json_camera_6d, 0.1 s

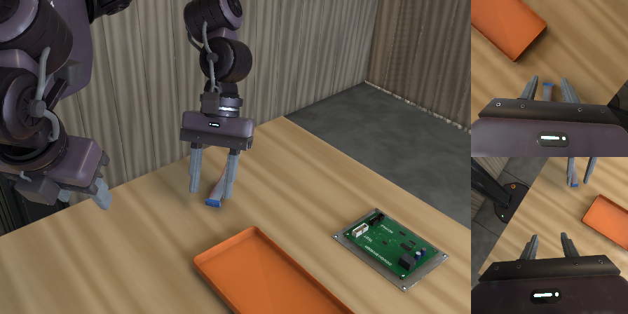R -192 48 637, 11 47 88, 96 16 -21, 46. L -41 51 832, -12 98 16, -96 -16 22, 46. Camera 570, 0 -81 -58
{"right": {"position": [-0.192, 0.048, 0.637], "rotation": [0.238, -0.869, 0.433, 0.965, 0.159, -0.211], "gripper": 0.046}, "left": {"position": [-0.041, 0.051, 0.832], "rotation": [-0.240, 0.123, -0.963, -0.963, -0.157, 0.220], "gripper": 0.046}}

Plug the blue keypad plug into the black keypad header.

{"right": {"position": [-0.192, 0.048, 0.637], "rotation": [0.238, -0.869, 0.434, 0.965, 0.158, -0.211], "gripper": 0.046}, "left": {"position": [-0.040, 0.059, 0.839], "rotation": [-0.236, 0.108, -0.966, -0.963, -0.159, 0.218], "gripper": 0.046}}
